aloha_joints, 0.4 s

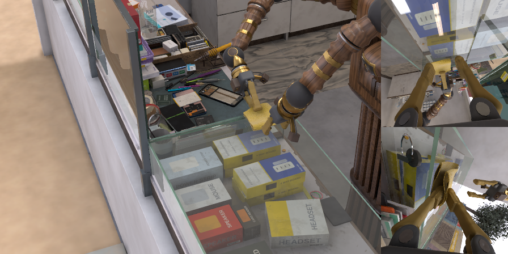R joints 86 55 66 93 -14 -45 -15, 466 -157 164, 0 90 -43, 0 43 90, 2. L joints 135 -6 13 98 -132 35 68, 491 26 230, 5 -53 -85, 100 10 0, 45. Torso joints 439. Camera 1175 1350 1365, -24 -76 -61, -94 34 -5
[2.361, -0.102, 0.221, 1.713, -2.309, 0.612, 1.193, 0.45, 1.493, 0.966, 1.155, 1.619, -0.236, -0.784, -0.268, 0.02, 0.439]

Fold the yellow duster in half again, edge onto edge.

[2.360, -0.102, 0.220, 1.712, -2.309, 0.613, 1.195, 0.45, 1.495, 0.964, 1.153, 1.623, -0.237, -0.779, -0.266, 0.00, 0.439]
